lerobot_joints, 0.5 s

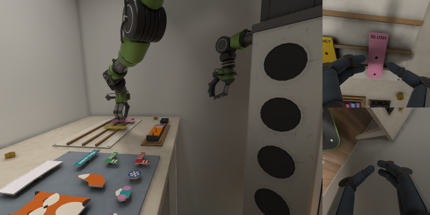R joints 1 -38 124 0 -94 -2, 278 -224 133, 53 0 -85, 85 0 53, 6, tips 0 -13 146, 12 11 147, -12 11 147. L joints -3 12 62 36 -48 119, 561 148 22, 0 0 -100, 70 -71 0, 43, tips 0 31 130, 12 -30 131, -12 -30 131. Torso joints 841. Base. Camera -231 466 218, 80 -57 -17, -58 -81 -3
{"right_j1.pos": 1.4, "right_j2.pos": -38.1, "right_j3.pos": 124.4, "right_j4.pos": -0.2, "right_j5.pos": -94.0, "right_j6.pos": -1.5, "right_grip.pos": 5, "right_thumb_x.pos": 0.0, "right_thumb_y.pos": -12.5, "right_thumb_z.pos": 145.7, "right_index_x.pos": 11.5, "right_index_y.pos": 11.0, "right_index_z.pos": 146.8, "right_middle_x.pos": -11.5, "right_middle_y.pos": 11.0, "right_middle_z.pos": 146.8, "left_j1.pos": -3.0, "left_j2.pos": 11.8, "left_j3.pos": 61.8, "left_j4.pos": 35.8, "left_j5.pos": -47.7, "left_j6.pos": 119.4, "left_grip.pos": 34, "left_thumb_x.pos": 0.0, "left_thumb_y.pos": 30.9, "left_thumb_z.pos": 129.5, "left_index_x.pos": 11.5, "left_index_y.pos": -29.6, "left_index_z.pos": 131.0, "left_middle_x.pos": -11.5, "left_middle_y.pos": -29.6, "left_middle_z.pos": 130.8, "t1.pos": 841.4, "forward.pos": 0.0, "left.pos": 0.0, "turn_left.pos": 0.0}

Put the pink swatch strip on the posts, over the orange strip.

{"right_j1.pos": 1.5, "right_j2.pos": -38.1, "right_j3.pos": 124.4, "right_j4.pos": -0.2, "right_j5.pos": -94.0, "right_j6.pos": -1.5, "right_grip.pos": 5, "right_thumb_x.pos": 0.0, "right_thumb_y.pos": -12.8, "right_thumb_z.pos": 145.8, "right_index_x.pos": 11.5, "right_index_y.pos": 10.2, "right_index_z.pos": 145.9, "right_middle_x.pos": -11.5, "right_middle_y.pos": 10.2, "right_middle_z.pos": 145.9, "left_j1.pos": -2.9, "left_j2.pos": 13.0, "left_j3.pos": 57.4, "left_j4.pos": 37.6, "left_j5.pos": -45.2, "left_j6.pos": 116.7, "left_grip.pos": 21, "left_thumb_x.pos": 0.0, "left_thumb_y.pos": 21.5, "left_thumb_z.pos": 129.5, "left_index_x.pos": 11.5, "left_index_y.pos": -20.2, "left_index_z.pos": 131.0, "left_middle_x.pos": -11.5, "left_middle_y.pos": -20.5, "left_middle_z.pos": 130.8, "t1.pos": 841.4, "forward.pos": 0.0, "left.pos": -0.1, "turn_left.pos": 0.0}
